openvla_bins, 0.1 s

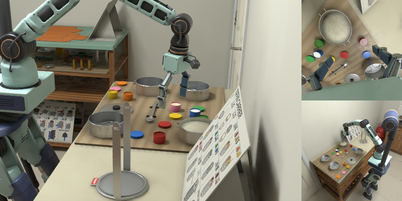R 78 4 1543, -9 92 39, -55 28 -79, 138. Base. Camera 1552, 2 -93 -36

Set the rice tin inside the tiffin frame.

141 136 135 129 134 131 255 128 128 128
